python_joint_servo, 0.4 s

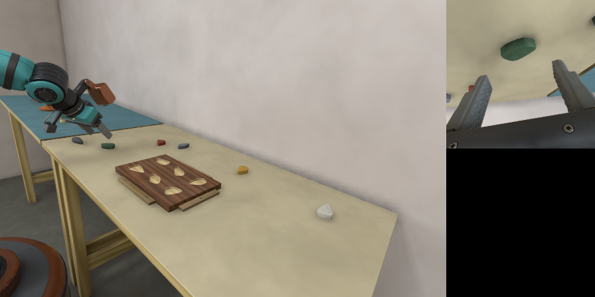R joints 16 -30 141 35 40 -57, 458 -28 65, 61 21 -76, -33 95 0, 69. Camera 105 -822 327, 76 56 -34, 62 -78 9
arm.servo_j([0.281, -0.526, 2.457, 0.617, 0.697, -0.990])
arm.gripper.move(0.069)

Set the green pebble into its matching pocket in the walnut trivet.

arm.servo_j([0.236, -0.463, 2.484, 0.662, 0.601, -1.024])
